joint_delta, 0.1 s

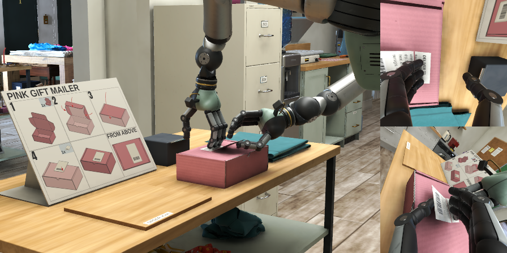R joints 43 56 -91 120 13 -8 92, 479 -8 115, 52 81 -26, 68 -21 71, 27, tips 0 -26 145, 23 19 146, 0 19 147, -23 19 146. L joints 105 0 -126 77 -56 15 -12, 599 -6 99, 12 0 -99, 99 -3 12, 80, tips 0 49 145, 23 -48 147, 0 -49 147, -23 -49 147. Torso joints 749. Camera -316 1409 433, 55 -82 -18, -83 -56 0

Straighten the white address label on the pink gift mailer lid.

R492510497517501505493501t500499501i500500500m500500500r500500500 L494502497512508473511502t500500500i500498501m500499500r500501500
